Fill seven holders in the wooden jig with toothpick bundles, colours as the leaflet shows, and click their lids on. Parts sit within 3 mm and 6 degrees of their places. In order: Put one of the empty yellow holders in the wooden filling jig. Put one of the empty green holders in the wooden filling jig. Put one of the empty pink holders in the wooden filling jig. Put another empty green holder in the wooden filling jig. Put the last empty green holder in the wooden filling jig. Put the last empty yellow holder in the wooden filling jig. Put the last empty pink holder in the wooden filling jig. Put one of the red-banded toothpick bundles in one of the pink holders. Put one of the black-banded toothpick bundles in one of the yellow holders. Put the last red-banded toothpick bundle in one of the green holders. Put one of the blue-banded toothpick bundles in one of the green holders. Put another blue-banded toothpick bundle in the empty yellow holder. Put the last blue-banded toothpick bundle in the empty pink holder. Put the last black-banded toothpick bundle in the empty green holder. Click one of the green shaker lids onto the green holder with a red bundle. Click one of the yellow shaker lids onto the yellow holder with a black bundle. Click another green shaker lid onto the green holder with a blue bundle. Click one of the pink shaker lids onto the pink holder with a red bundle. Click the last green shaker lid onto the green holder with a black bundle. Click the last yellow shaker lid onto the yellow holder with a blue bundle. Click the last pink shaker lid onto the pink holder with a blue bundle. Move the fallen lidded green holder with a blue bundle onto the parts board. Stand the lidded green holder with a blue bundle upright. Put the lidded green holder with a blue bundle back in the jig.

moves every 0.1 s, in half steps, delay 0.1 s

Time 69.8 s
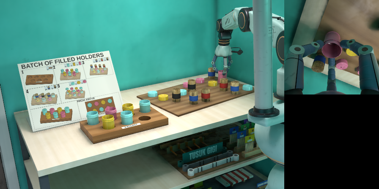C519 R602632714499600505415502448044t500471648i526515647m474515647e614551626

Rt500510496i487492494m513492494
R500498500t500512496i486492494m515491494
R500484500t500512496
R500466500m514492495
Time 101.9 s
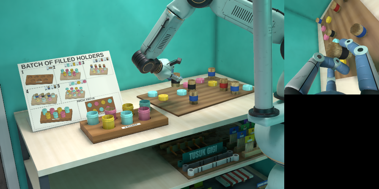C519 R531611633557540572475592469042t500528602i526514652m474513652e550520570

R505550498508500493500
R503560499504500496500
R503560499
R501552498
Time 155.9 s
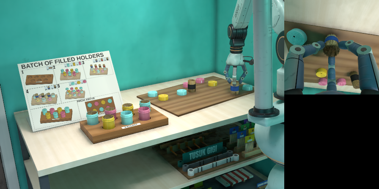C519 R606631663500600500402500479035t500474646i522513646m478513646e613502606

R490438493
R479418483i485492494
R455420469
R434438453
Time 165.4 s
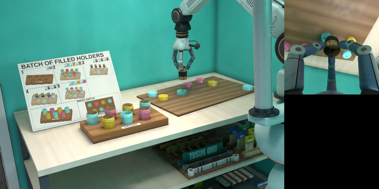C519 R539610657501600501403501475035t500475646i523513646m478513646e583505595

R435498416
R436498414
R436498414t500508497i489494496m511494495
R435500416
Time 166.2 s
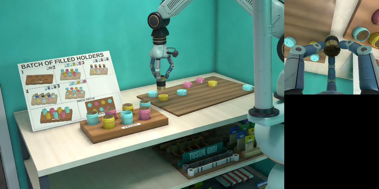C519 R510609620500600501403501475036t500475646i523513646m478513646e571500578

R435498416t500509497i488494495m512493495
R436498418t500508497i489494495m511494495
R437500417497500501500
R436500414
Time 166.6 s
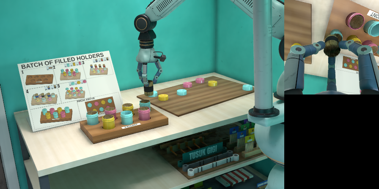C519 R496609601501600500403501475036t500475646i523513646m478513646e564501570

R436500414
R436498414
R439502418
R443506426t500509496i488494495m512493495
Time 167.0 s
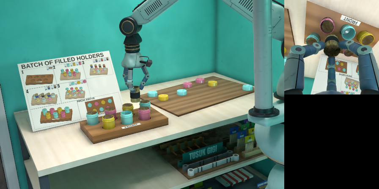C519 R482609583501600500403501475036t500475646i523513646m478513646e556505562

R461514449
R477516470t500508497i489494496m511494496
R491510487
hold
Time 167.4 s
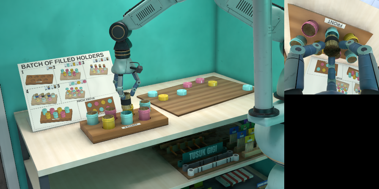C519 R476611575501600500403501475036t500475646i523513646m478513646e552509558

hold
hold
R501508503499500502500
R500516504
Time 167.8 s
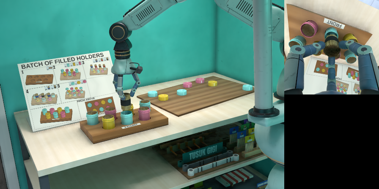C519 R476612575500600500403500475036t500475646i523513646m478513646e552509558

R500524504
R499532502502500501500
R500538500
R501540498
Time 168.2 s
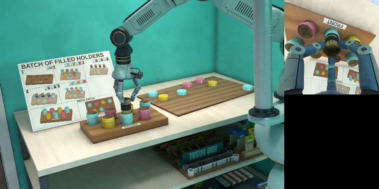C519 R476619575499600500403499475036t500475646i523513646m478513646e550512559

R500538500
R500534500
R500526500
R500516500
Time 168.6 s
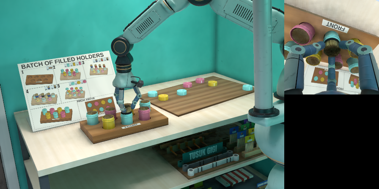C519 R476626575499600500403499475036t500475646i523513646m478513646e548516560

R500506500
hold
hold
R500498500t500506498i491496497m509495497
R502494501t500502499i497499499m503498499
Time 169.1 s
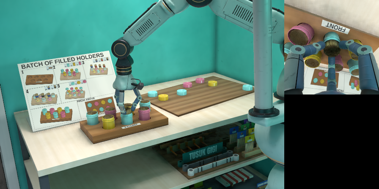C519 R476627575499600500403499475036t500475646i523513646m478513646e548516560

R506484505t500499500i501500500m499501500
R516476513t500497500i503501500m497502500
R543476531t500495500i504502500m496502500
R571484547t500485500i513508500m487507500
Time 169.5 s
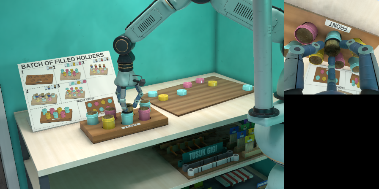C519 R481623578499600500403499475042t500471646i526515646m475515647e552511561

R587490559i510506500
R592496562m492505500
R595500566499502497500
R593500565
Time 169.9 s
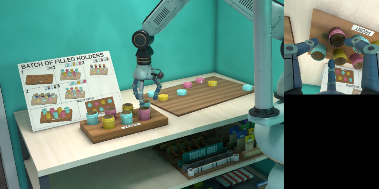C519 R501622592499600500403499475067t500458646i536521646m464521647e563502568

R594500563501502498500
R595500564501504498500
R595500564
R593500565501502498500
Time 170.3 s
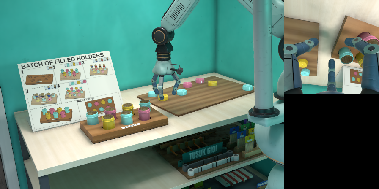C519 R521622606499600500403499477067t500458646i536521646m464521647e573496575

R593500565501502498500
R594502563501504498500
R594500563
R593500565501502498500
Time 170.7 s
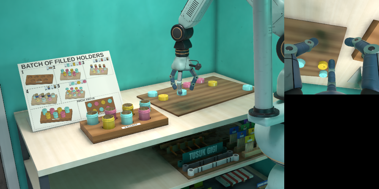C519 R542622620499600500402499479067t500458646i536521646m464521647e583493581

R595500566501502498500
R593500565501504498500
R594500563
R594500563501504498500
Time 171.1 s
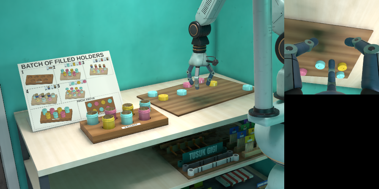C519 R562622634499600500402499481067t500458646i536521646m464521647e593492588

R595500564
R595500564
R593500565501502498500
R593500565501504498500
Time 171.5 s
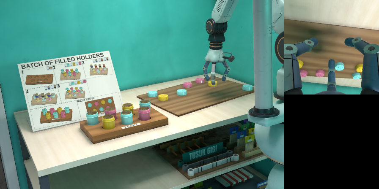C519 R583622648499600500401499483067t500458646i536521646m464521647e603494594

R592500562
R592500562501502498500
R595500564501502498500
R594504563501504498500
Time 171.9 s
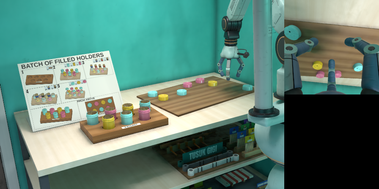C519 R604622662499600500401499485067t500458646i536521646m464521647e613498601

R591512564
R587524562
R575548551
R559566539
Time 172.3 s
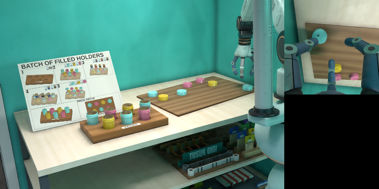C519 R623628675499600499401499486067t500458646i536521646m464521647e622507610

R531560522501502498500
R511542510
R502522501
hold
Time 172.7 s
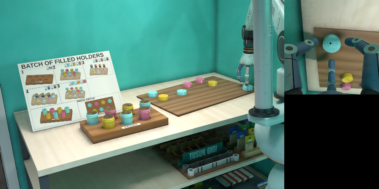C519 R627638678500600499401500487067t500458646i536521646m464521647e624515615

hold
hold
R498514504t500504501i496498501m505497500
R496528504
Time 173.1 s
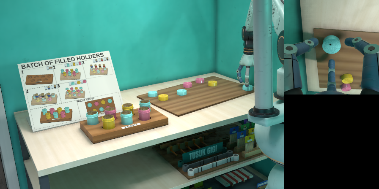C519 R627639678500600500401500487066t500459646i535520647m465521647e624516616

R496528503t500504500i496498500
R500520500t500505500i495497500m505497500
R501510498t500505500i495497500m505497500
Rt500505500i495497500m505497500
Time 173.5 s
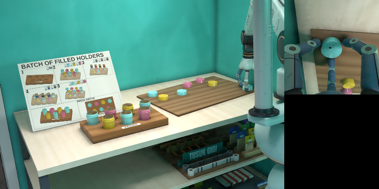C519 R627643678500600500401500487052t500465647i529517647m471517647e624519617

Rt500505500i495497500m505497500
Rt500505500i495497500m505497500
Rt500504499i495497498m505497498
Rt500510496i487492494m513492494
Rt500516494i479488490m521488490
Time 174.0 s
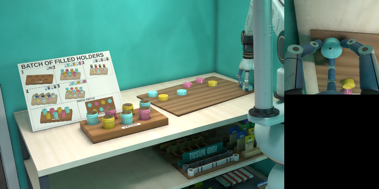C519 R627643678500600500401500487046t500468647i527515647m474515647e624518617

R500498500t500518493i478487489m522487489
R500484500
R498466499
R487438494
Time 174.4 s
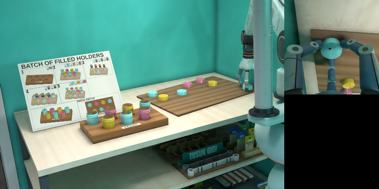C519 R626641678500600500401500487044t500469646i526515646m475515646e624516616

R472416484501500503500
R450418470
R430434460
R415460455499498502500
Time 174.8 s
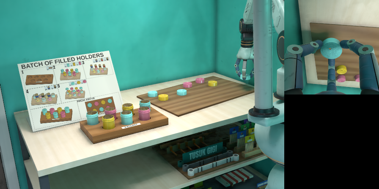C519 R618624674499600501401499487044t500469646i526515646m475515646e619503606

R407478449501498503500
R403490444
R400496445501500503500
R404500447500500504500
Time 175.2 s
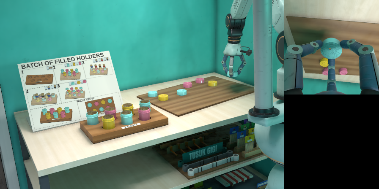C519 R598620662498600502401499486044t500469646i526515646m475515646e609496599

R402500446500498504500
R403500444500498504500
R404498445502500505500
R403498444502500505500
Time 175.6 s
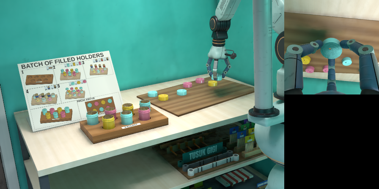C519 R577620650496600503401496485044t500469646i526515646m475515646e600493592

R402498446500498504500
R402500446500498504500
R404500447502498505500
R404498445
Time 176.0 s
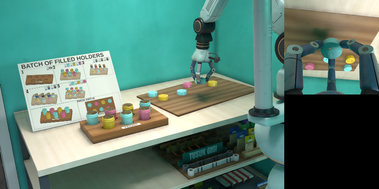C519 R555620638493600504401494485044t500469646i526515646m475515646e591492587

R404498445500500504500
R402498446500500504500
R402500446502498505500
R403500444
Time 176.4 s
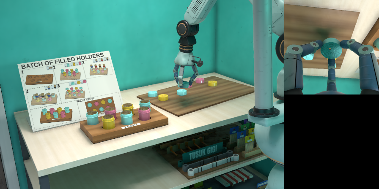C519 R534619626491599505402492484044t500469646i526515646m475515646e582494581

R404498445
R402498446500500504500
R402500446
R405502448
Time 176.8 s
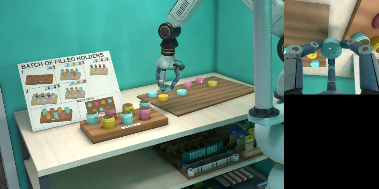C519 R512619614489599506402490483044t500469646i526515646m475515646e571498576

R415506451501498503500
R438512464
R463516479
R484512492
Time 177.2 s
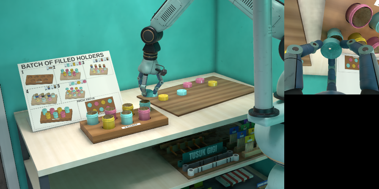C519 R496621605489599507402490483044t500469646i526515646m475515646e563503572

hold
hold
hold
R502502501
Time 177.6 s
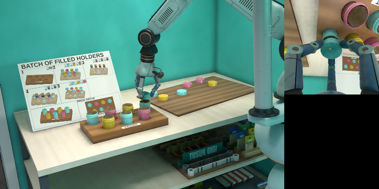C519 R495622605488599507402489483044t500469646i526515646m475515646e563504572

R504506500503500499500
R504508500
R503510499
R500510500
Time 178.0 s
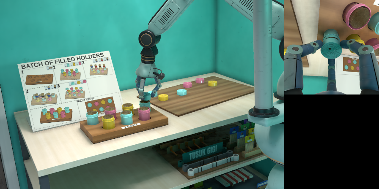C519 R496624605488599508402490483044t500469646i526515646m475515646e563504572

R500510500
R500508500
R500508500
R500506500
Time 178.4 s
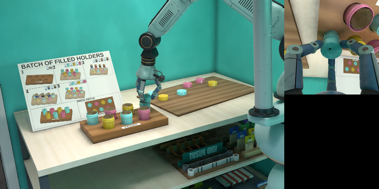C519 R496626605488599508402490483044t500469646i526515646m475515646e562505573

R500506500
R497504501
R494502504501500498500
R494502504498500495500
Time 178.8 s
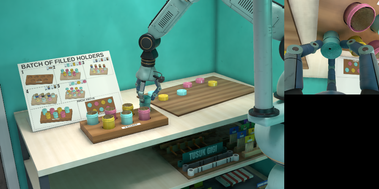C519 R495626605489599508402490483044t500469646i526515646m475515646e561506573

R495504502495500488500
R496504503492500485500
R496506503492500485500
R499506502494500490500
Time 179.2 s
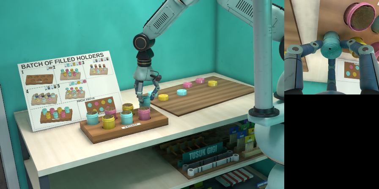C519 R495627605499600503401499483044t500469646i526514646m475514646e558511574

R503508499
R503512499499500497500t500518493i479489491m521488491
R503516499
R503518499
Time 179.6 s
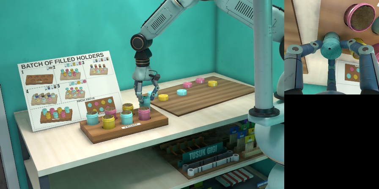C519 R495628605500600502401500483043t500469646i525514646m475514646e557512575

R503522499
R501526498
R499500502500500500500t500518493i479488490m521489491
R500498500499500497500
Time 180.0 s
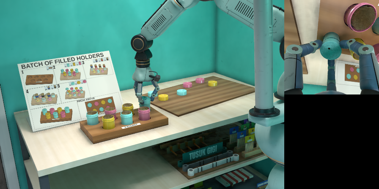C519 R495628605499600502401499483043t500468646i525514645m475514645e558512575

hold
hold
hold
Ri479488491m522488490
R503498499
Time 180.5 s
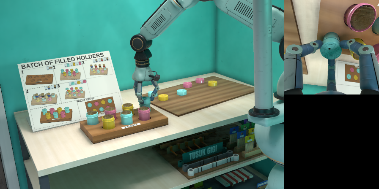C519 R495628605500600501401501483044t500469646i525514645m475514646e557513575

R503490499
R503482499
R503480499504500506500
R504482497507500513500
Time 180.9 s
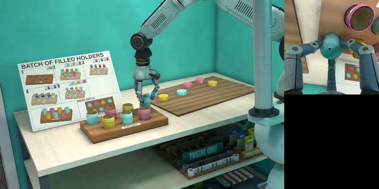C519 R495625605500600502401500483044t500469646i526514646m475514646e559510574

R504482496508502515500
R504484497507502513500
R501492498505500507500t500517494i478488490
hold
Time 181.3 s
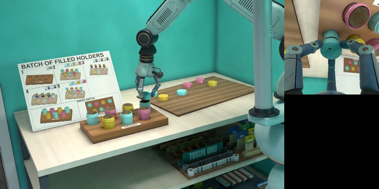C519 R496622605490599508402492484044t500469646i526514646m475514646e563504572

R500500500
hold
hold
R500504500497500496500
R499508502496500494500
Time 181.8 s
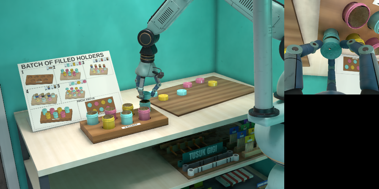C519 R496622605490599508402491483044t500469646i525514646m475514646e562504572

R499512502
R499512502
R500510500
R500510500
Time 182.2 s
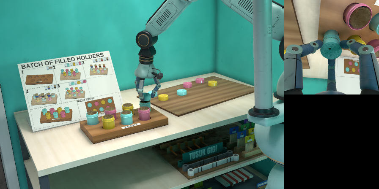C519 R496624605493600506402494483044t500469646i525514646m475514646e561506573

R500510500
R500508500
R500506500t500516494m522487489
R500504500
